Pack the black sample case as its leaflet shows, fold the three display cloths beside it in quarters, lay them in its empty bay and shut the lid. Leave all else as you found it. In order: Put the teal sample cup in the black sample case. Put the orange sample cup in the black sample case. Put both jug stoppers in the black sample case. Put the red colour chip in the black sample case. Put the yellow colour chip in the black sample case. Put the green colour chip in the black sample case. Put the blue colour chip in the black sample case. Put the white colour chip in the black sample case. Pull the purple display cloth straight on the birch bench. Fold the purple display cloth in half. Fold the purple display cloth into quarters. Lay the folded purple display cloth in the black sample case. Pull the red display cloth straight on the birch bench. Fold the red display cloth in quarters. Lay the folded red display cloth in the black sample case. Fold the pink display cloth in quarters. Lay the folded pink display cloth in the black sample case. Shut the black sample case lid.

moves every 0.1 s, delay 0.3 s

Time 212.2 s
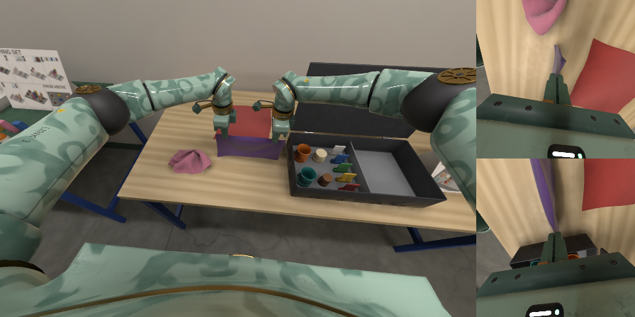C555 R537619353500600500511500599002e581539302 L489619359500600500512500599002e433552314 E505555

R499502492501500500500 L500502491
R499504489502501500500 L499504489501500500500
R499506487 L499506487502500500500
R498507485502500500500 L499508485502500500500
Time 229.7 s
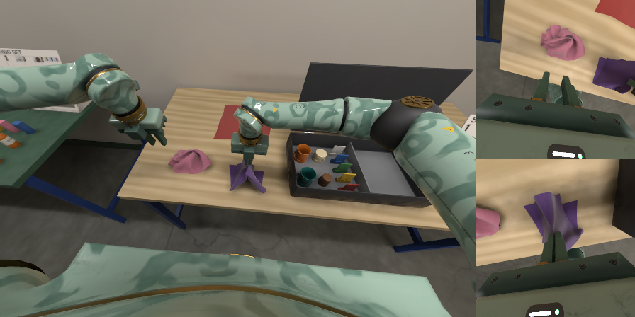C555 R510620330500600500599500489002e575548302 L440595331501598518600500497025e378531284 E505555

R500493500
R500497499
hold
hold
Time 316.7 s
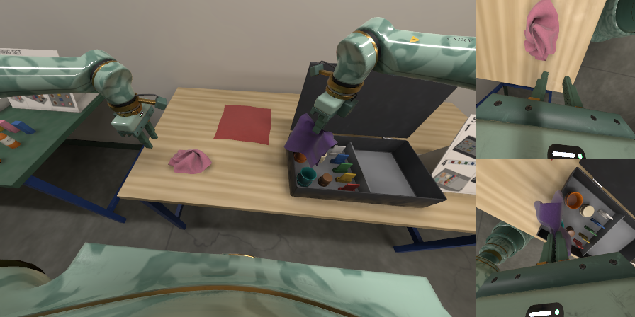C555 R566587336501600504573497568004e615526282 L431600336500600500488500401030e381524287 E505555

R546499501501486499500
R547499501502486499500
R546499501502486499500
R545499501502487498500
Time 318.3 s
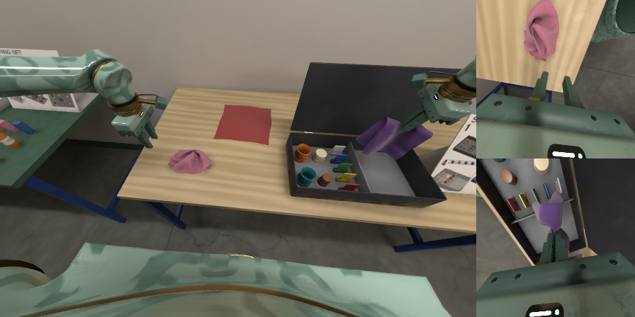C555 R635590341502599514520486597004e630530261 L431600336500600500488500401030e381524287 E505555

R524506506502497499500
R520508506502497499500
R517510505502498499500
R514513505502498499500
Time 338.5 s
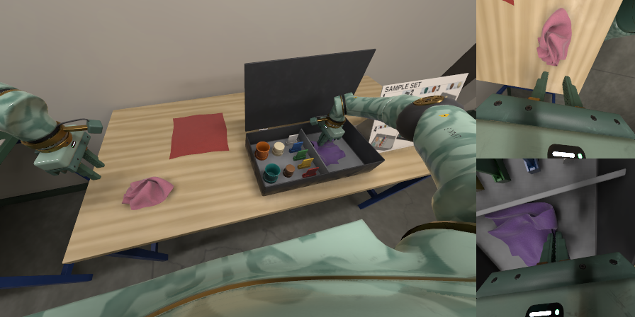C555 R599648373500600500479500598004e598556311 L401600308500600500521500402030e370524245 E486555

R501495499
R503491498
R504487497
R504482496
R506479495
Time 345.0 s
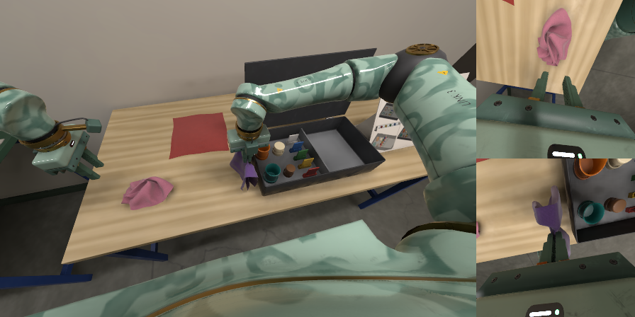C555 R507612325500600500598500521004e577541322 L401599308500600500521500402030e370524245 E486555

R485507496
R484506496
R484506496
R484507496
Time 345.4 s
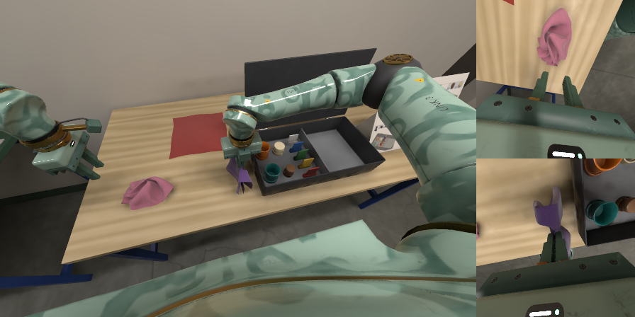C555 R502617323500600500598500521004e571544323 L401599308500600500521500402030e370524245 E486555

R484507496
R485508496
R486508496
R486510496
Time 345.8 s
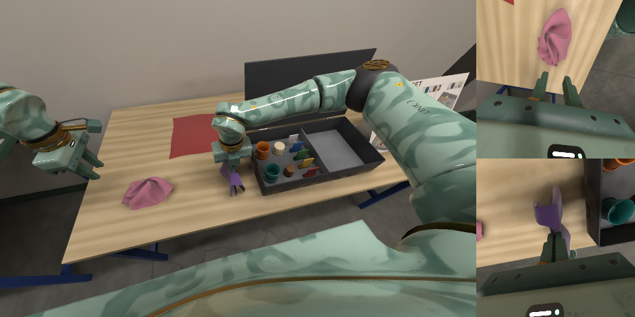C555 R495621322500600500598500521004e563547324 L401599308500600500521500402030e370524245 E486555

R486511496
R487511497
R488511497
R488512497
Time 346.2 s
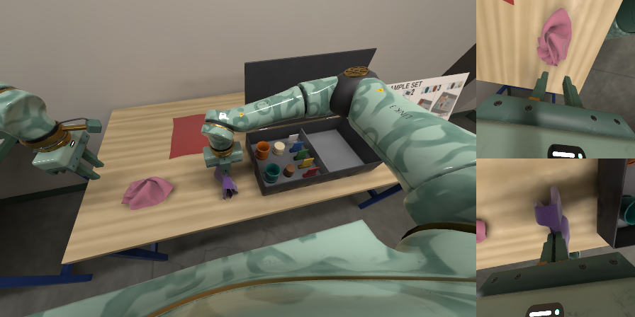C555 R488625320500600500598500521004e557550323 L401599308500600500521500402030e370524245 E486555

R487512497
R487512496
R487512496
R488512497
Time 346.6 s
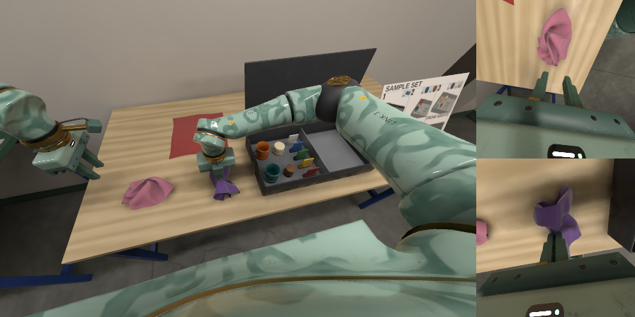C555 R483630319500600500598500521004e551554322 L401599308500600500521500402030e370524245 E486555

R488512497
R487511497
R488511497
R488512497
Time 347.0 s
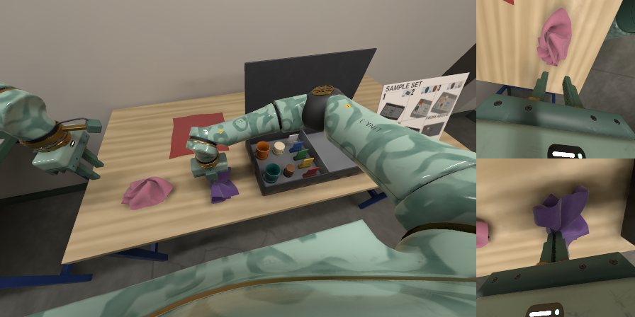C555 R477636318500600500598500521004e545558320 L401599308500600500521500402030e370524245 E486555

R488512497
R488511497
R488510497
R489509497
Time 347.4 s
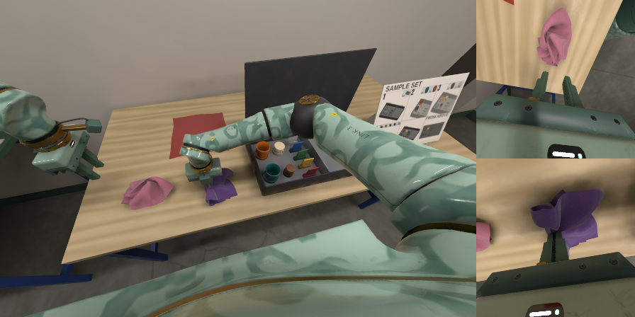C555 R472641317500600500598500521004e539562317 L401599308500600500521500402030e370524245 E486555

R491508497
R492506498
R494505498
R496504498
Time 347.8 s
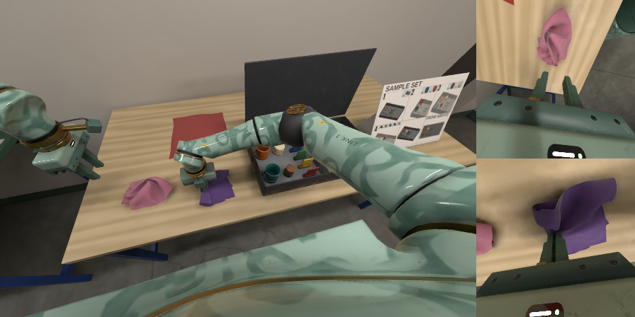C555 R467645316500600500598500521004e534565314 L401599308500600500521500402030e370524245 E486555

R498502499
R499500500
hold
hold
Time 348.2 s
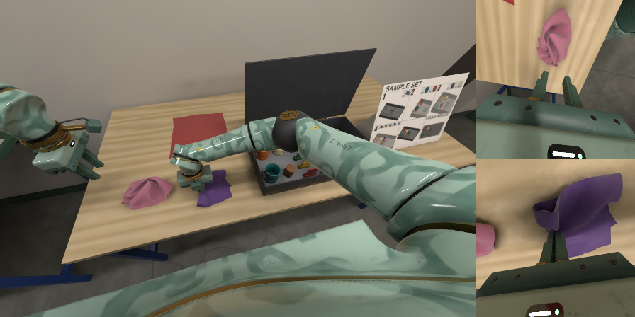C555 R465648315500600500598500521004e532566313 L401599308500600500521500402030e370524245 E486555

hold
R500500500500500500540
R500500500500500500540
R500500499500500500536
hold
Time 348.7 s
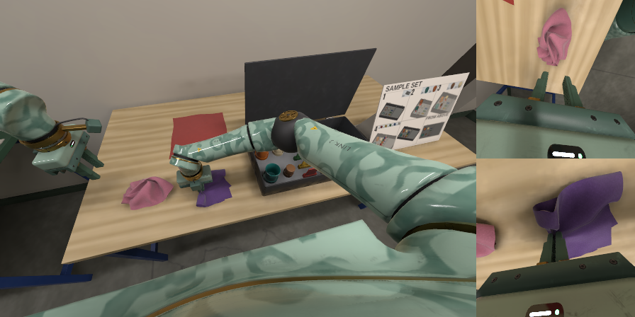C555 R464648315500600500598500521009e531566313 L401599308500600500521500402030e370524245 E486555

hold
R500499500
hold
R499499500
R498499500
R497497499
R496495499
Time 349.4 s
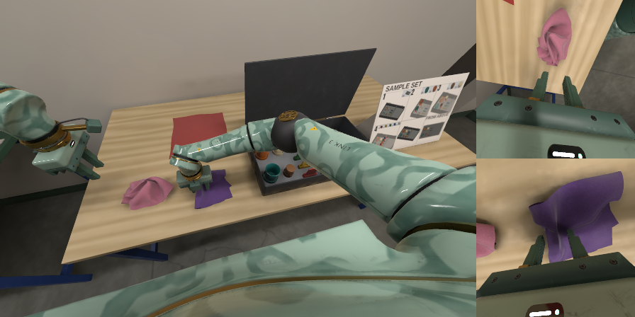C555 R464648315500600500598500521045e531566313 L401599308500600500521500402030e370524245 E486555

R494493499
R493490499
R494485498
R497480498
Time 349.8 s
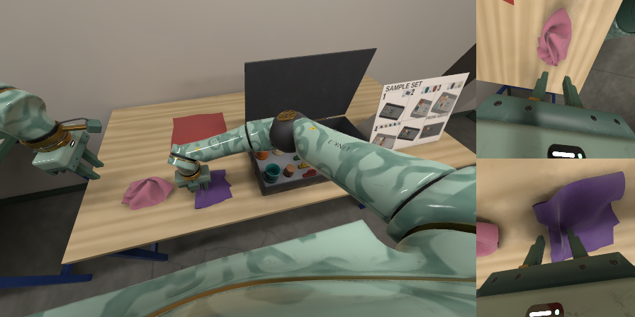C555 R463646315500600500598500521045e529565313 L401599308500600500521500402030e370524245 E486555

R501475500
R506473502
R512473505
R518475507
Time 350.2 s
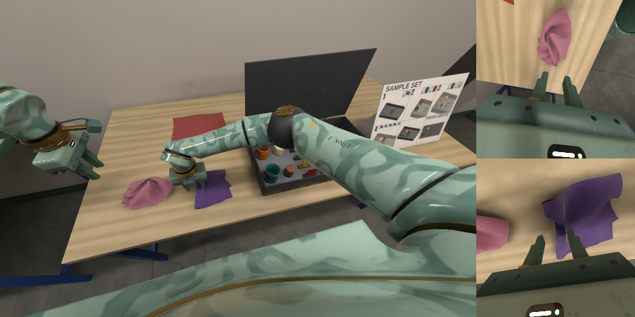C555 R461639315500600500598500521045e529560314 L401599308500600500521500402030e370524245 E486555

R523477508
R524479508
R523481508
R520484507
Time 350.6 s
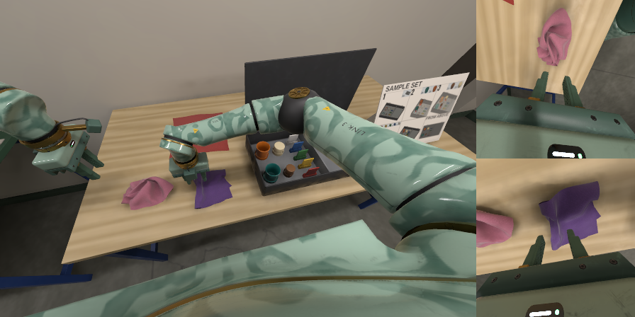C555 R466628317500600500598500521045e538553319 L401599308500600500521500402030e370524245 E486555

R514489505500500499500
R509493503
hold
hold
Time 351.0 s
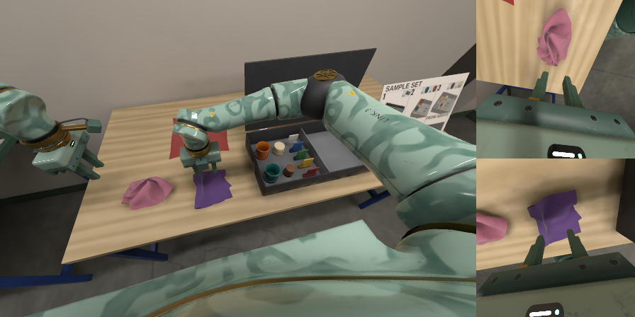C555 R475620320499600500598501521045e546548322 L401599308500600500521500402030e370524245 E486555

hold
R503498500500499500495 L502500500500501500515
R506497500500497500500 L505501500500502500500
R510495500501495501500 L508503500500505500500
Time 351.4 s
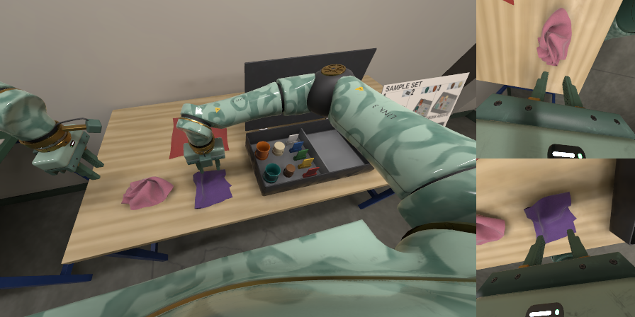C555 R477619321500600500598500521045e547547323 L401599308500600500521500402030e370524245 E486555

R513493500502492501500 L511504500500507500500
R518491500502488501500 L516505500500509500500
R522489500502486502500 L519507500500511500500
R525487501502484502500 L522508500500512500500
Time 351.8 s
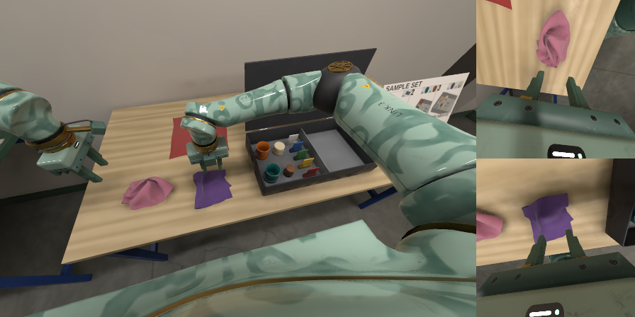C555 R481617321499600502596500529040e551545323 L404601308500600500515500401045e371524247 E486555

R527486501503483502500 L524509500500513500500
R528485500503482502500 L524509500500514500500
R529485500503482502500 L524509500500514500500
R528486500503483502500 L524509501501514500500
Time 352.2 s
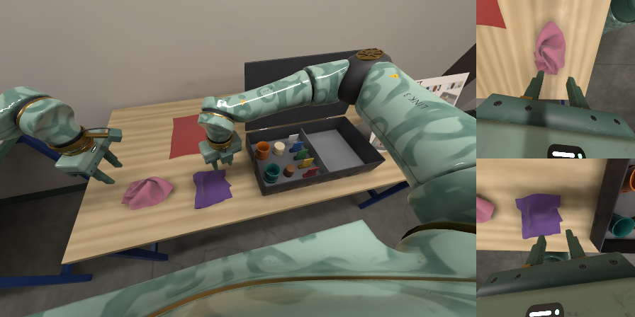C555 R491612321495600505586502550040e564540324 L413604308500600500497500400045e373525253 E486555

R527486500503483502500 L525510500500514499500
R525486500503482503500 L525510500500515499500
R523488499502483504500 L524511501500515500500
R519490498502484505500 L524512501500516500500
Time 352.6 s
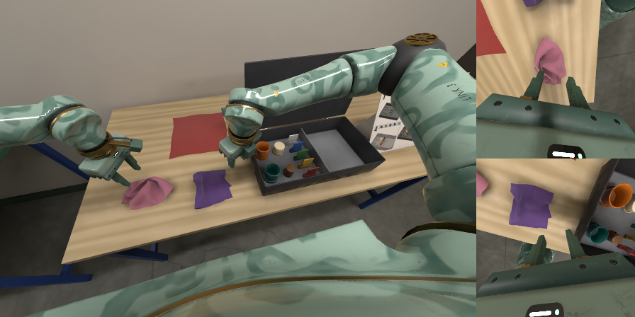C555 R503606321490599509570501572040e579534322 L424609308500600500476500403045e377526260 E486555

R516491497502484506500 L524513501500516500500
R512493496502484508500 L523514500500517500500
R509494495502485509500 L523515500501518499500
R507495494502486509500 L523515501500518499500
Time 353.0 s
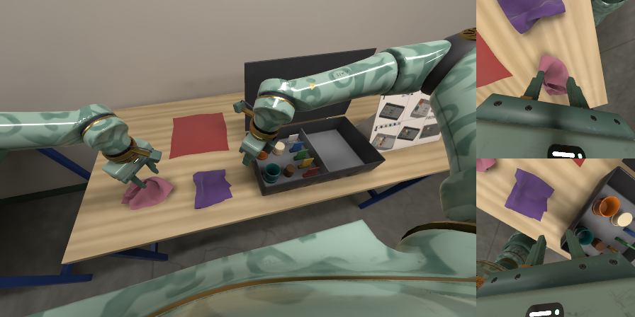C555 R512601321480598509549502587040e593532316 L434614309499600499453499412045e383528268 E486555

R505495493502486510500 L523516501500518500500e520505519
R505496494501485510500 L523516501500518500500
R506496494501485510500 L524516501501518500500
R505495493502486511500 L524516501501518500500
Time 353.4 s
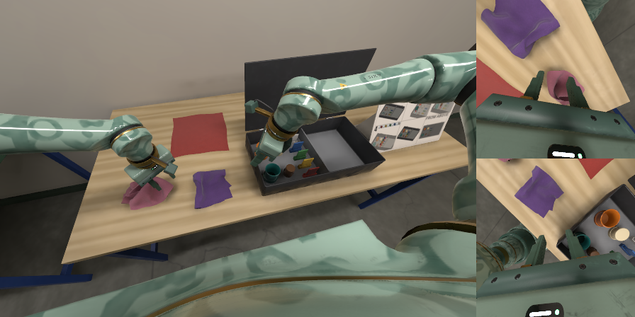C555 R515599318465593506528505596040e605535310 L445621309500600499431499427045e390531276 E486555

R505495493501486511500 L523516501500518500500
R506495493501485510500 L523516501500518499500
R506495493501486510500 L523516501500518499500
R506495493501487511500 L520516500500516500500
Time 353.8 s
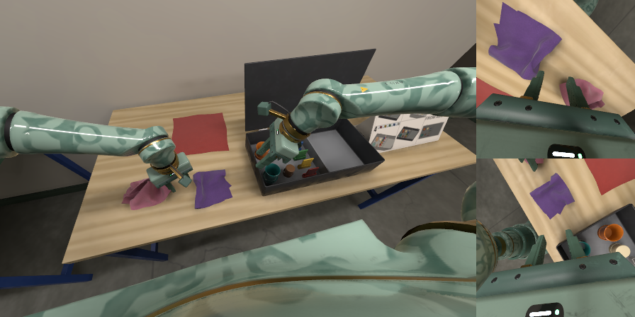C555 R517598316450587499506505600040e614537302 L455629310499600500414499449045e399536283 E486555

R506495494501489512500 L517516500500514500500
R505495495500492512500 L514516500501511500500
R505494495499494512500 L511516500501507500500
R505494496499496513500 L507516500500504500500
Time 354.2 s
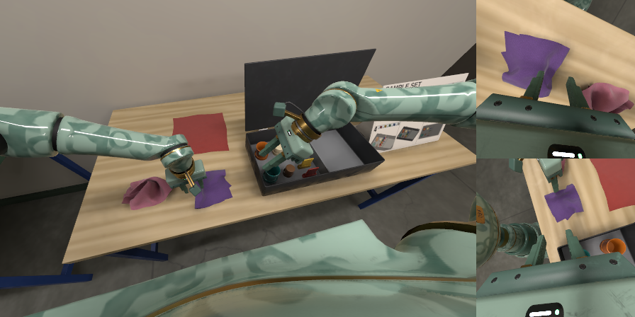C555 R520596313438578490486502599040e620540295 L464636310500600499404500471045e408540288 E486555

R505494496498498513500 L505516499500502500500
R505494497498499512500 L503515500
R504494498498500511500 L501514499
R504496498498500510500 L500511499
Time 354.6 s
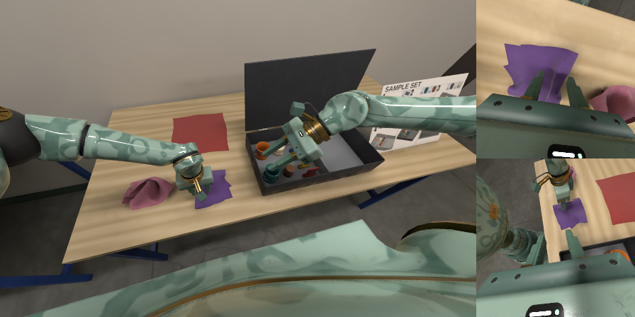C555 R522593311425565484479500598040e625542288 L467644310499600500402499479045e413546290 E486555

R503497498498500508500 L501509500
R502497498498500505500 L501506500
R501498499499500503500 L500503500
L500501500
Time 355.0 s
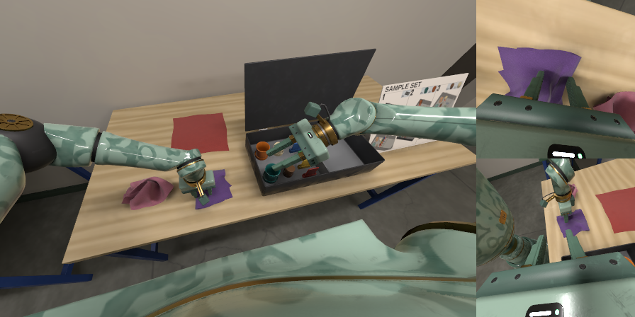C555 R524591311417553482479500598040e628543283 L468649310500600500402499479045e414549290 E486555

hold
hold
hold
hold
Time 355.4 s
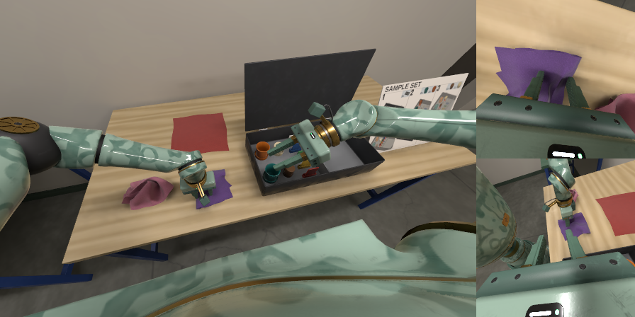C555 R524591311415550482479500598040e628543283 L468650310500600500402500479045e415550290 E486555

L500501499
L500502499
L500503500
L500503500
L500502499
L500502499
L500503500
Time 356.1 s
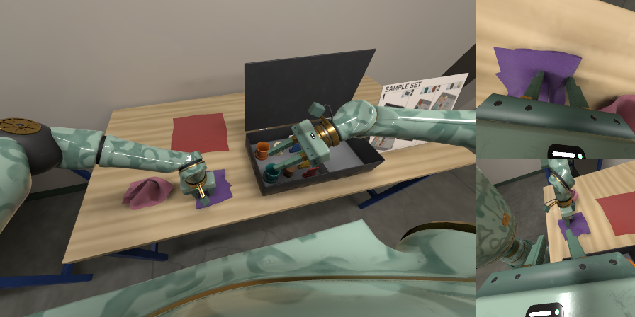C555 R524591311415550482479500598040e628543283 L468651310500600500402500479045e415551290 E486555

L500503500
L500503499500501500500
hold
hold
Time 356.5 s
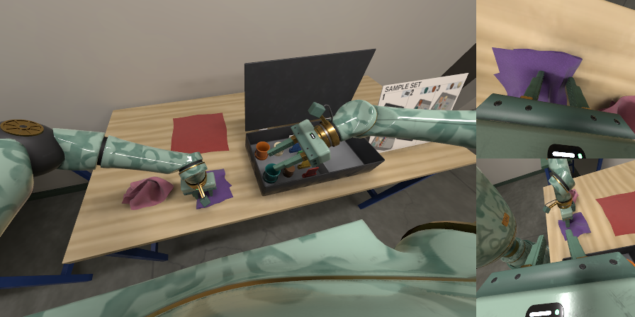C555 R524591311415550482479500598040e628543283 L468652310500600500402500479045e415552290 E486555

hold
L499502499500500500490
L499502499500500500490
L499502500500500501490
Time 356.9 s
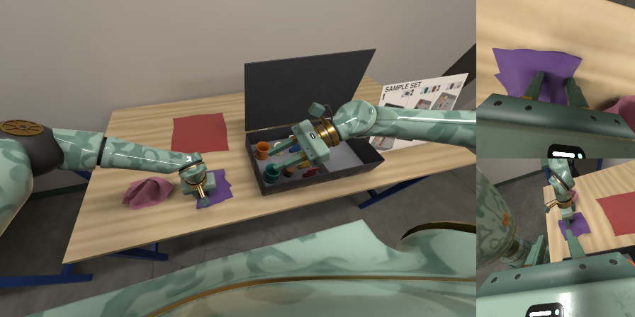C555 R524591311415550482479500598040e628543283 L468652310500600500402500479044e415552290 E486555

L499502500499500501490
L499503499499500501490
L499503499500499501490
L499502499500500500492
